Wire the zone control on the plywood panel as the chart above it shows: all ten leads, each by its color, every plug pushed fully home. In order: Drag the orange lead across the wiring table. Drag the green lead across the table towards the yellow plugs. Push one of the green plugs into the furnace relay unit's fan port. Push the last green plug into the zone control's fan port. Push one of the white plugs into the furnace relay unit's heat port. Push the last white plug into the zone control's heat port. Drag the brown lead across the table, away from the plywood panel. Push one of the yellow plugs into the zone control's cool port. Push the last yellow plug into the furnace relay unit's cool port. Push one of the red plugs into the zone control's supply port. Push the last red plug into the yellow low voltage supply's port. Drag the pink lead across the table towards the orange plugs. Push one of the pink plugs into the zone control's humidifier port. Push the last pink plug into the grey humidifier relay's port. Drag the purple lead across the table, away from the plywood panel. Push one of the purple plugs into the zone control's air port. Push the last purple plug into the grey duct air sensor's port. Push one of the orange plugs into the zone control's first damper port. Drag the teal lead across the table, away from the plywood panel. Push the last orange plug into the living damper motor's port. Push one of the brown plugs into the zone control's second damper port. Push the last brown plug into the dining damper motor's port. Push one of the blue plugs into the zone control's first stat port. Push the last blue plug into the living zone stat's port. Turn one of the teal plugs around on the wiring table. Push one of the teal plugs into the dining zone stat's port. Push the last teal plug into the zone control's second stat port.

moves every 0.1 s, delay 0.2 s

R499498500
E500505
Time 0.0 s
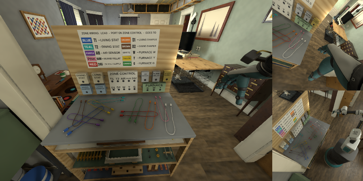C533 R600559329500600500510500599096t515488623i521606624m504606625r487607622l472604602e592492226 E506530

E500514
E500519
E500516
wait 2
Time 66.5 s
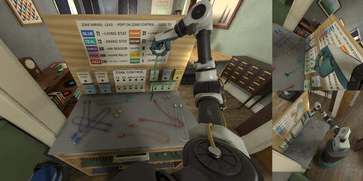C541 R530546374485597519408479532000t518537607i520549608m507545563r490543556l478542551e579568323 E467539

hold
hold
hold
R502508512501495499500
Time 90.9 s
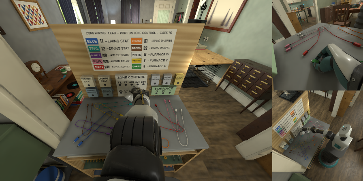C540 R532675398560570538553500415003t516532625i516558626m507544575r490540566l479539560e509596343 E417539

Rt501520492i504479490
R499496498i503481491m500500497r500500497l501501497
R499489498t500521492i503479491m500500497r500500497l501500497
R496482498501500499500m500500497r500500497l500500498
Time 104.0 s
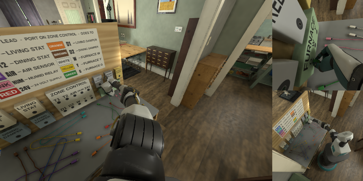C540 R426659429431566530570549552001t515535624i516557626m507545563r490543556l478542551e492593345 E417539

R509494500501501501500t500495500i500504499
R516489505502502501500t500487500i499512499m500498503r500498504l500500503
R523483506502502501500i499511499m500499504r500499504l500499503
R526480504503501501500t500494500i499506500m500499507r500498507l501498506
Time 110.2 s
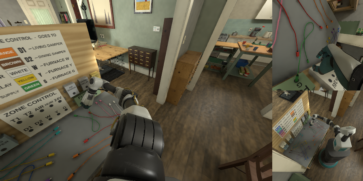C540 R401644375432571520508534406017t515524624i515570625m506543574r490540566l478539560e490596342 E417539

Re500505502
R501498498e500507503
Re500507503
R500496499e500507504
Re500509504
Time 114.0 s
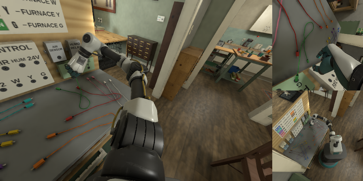C541 R419587373433571521508534406017t515524624i515570625m506543574r490540566l478539560e512561352 E417539

R488504490487509502500
R488502488485511502500
R488503488484511502500
R487508490484511501500
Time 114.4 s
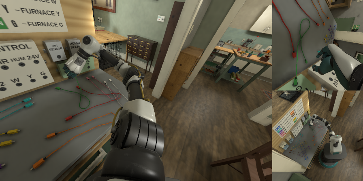C541 R415589370432571517501524403017t515524624i515570625m506543574r490540566l478539560e509569351 E417539

R485517493486510501500
R479525497491507501500
R474530501
R470532502499501500500
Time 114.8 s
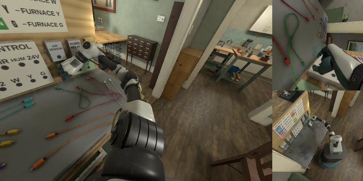C541 R409592367433573512486504401017t515524624i515570625m506543574r490540566l478539560e506576350 E417539

R471530502
R477524500
R483517499
R491509499
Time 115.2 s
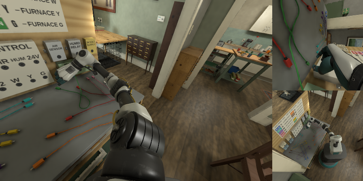C541 R399604368433573511483500401017t515524624i515570625m506543574r490540566l478539560e492587344 E417539

R497502499500500500500
R501499499
hold
hold
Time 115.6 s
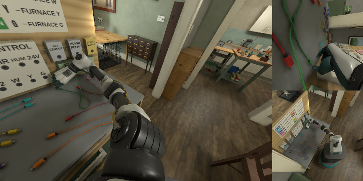C541 R394610368433573511483500401017t515524624i515570625m506543574r490540566l478539560e486589342 E417539

R496502499501499500500
R492507500
R488510500
R488511501500499500500
R490510501
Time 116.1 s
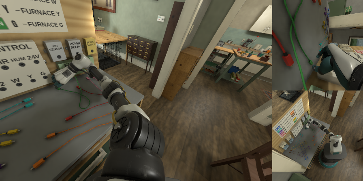C541 R392611368433573511484500401017t515524624i515570625m506543574r490540566l478539560e483589341 E417539

R493511500
R497509499
R499507499
R500504499
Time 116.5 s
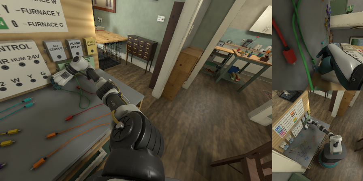C541 R388616369433573510486500401017t515524624i515570625m506543574r490540566l478539560e478588338 E417539

hold
R501500498
Rt501500500
hold
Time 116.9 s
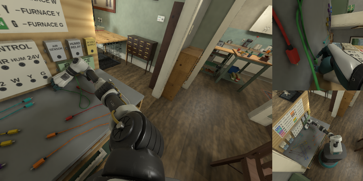C541 R387618370432573510485500401017t514524624i515570625m506543574r490540566l478539560e476588338 E417539

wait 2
Rt501504500i500495500
hold
Rt501505500i501495500
Rt501504500i501494500
Rt501504500i501494500
Rt501504500i501493499
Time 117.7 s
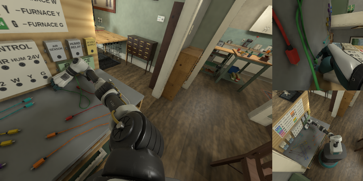C541 R387618370432573510485500401012t514528624i515567626m506543574r490540566l478539560e476588338 E417539

Rt500504500i501492499
Rt500504500i501492499
Rt500504500
Rt500504500i501493500
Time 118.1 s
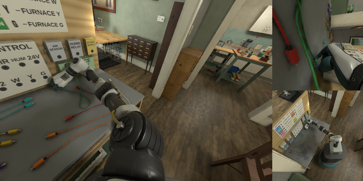C541 R387618369432573510485500401006t515532624i515562626m506544574r490540566l478539560e476588338 E417539

Rt500505500i501493500
Rt501504499i501494498
Rt501511496i502487494m500500497r500501498l501501498
Rt502518493i504479491r500500497
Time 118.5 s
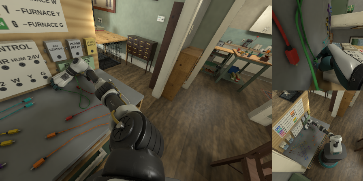C541 R387618369432573510485500401002t515535625i515560627m506544574r490540566l478539560e476588338 E417539

R502496499t502519493i504479491m500500497r500500497l501501497
R504488500501500500500t502519493i504478491m500500497r500500497
R508478500m500500497r500500497l500500498
R513469499t502513496i502485495m500500497r500500497l500500498
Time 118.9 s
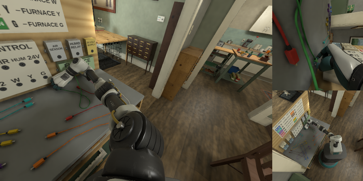C541 R387618369433573510485500401000t515536624i517559626m506544571r490540563l479540557e476588338 E417539

R522464498t502508498i501490497m500500497r500500497l500500498
R531460496m500500497l500501498
R534456493500501500500m500500497r500501497l500501498
R531454490500502500500t502512496i502488496m500500497l500501498
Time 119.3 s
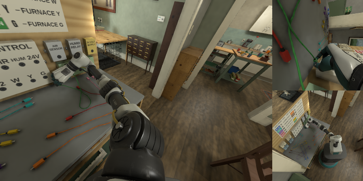C541 R393607369432573511485501401001t515535625i516558626m506544567r490540559l479540554e482587341 E417539

R517460487500506500500t501514495i502486495m500500497l500501498
R498473486500512499500t502516494i503485494m500501498r499501499
R483486484499517499500t501513495i502486495
R478494484499519499500t501509497i501490497r499502499l500500499
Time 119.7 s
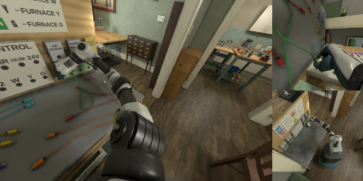C541 R402592366433573515480501402001t515536624i516558626m506544564r490541557l478542552e496582347 E417539

R480497484500520500500t502510497
R482498484500520501500t502513496i502487496
R483502488500517502500t502514495i502485494
R482511494500514502500t502516494i503483493
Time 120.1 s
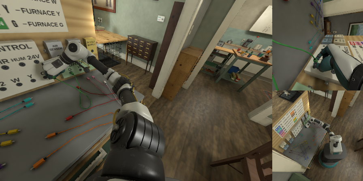C541 R394590361440574530456501410001t515535624i516558626m506545563r490543556l478542551e497582347 E417539

R483517501500509501500t502514495i502486494
R485518504500505501500t502510497i502491497m500500499
R490512504
R495505502
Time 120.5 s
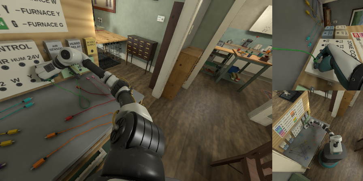C541 R387595361445573540442500419001t515535624i516558625m506545563r490543556l478542551e495586345 E417539

Rt501509497i501490497
R501498499
hold
hold
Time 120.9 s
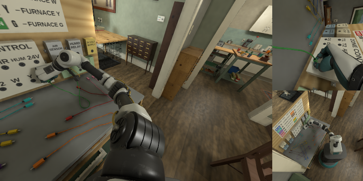C541 R385597362445573540441500419001t515535624i516559626m506545562r490543556l478542551e492589343 E417539

hold
hold
R501498500
hold
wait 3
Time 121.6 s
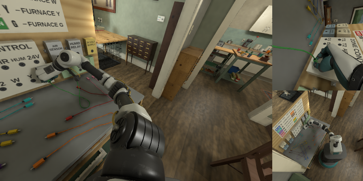C541 R385597362445573540441500419001t515535624i516558626m506545562r490543556l478542551e492589343 E417539

hold
R499497501t502511497i502489496
R496497503500500499500
R494497504499500499500
R494498504499501499500t501512496
R495498504
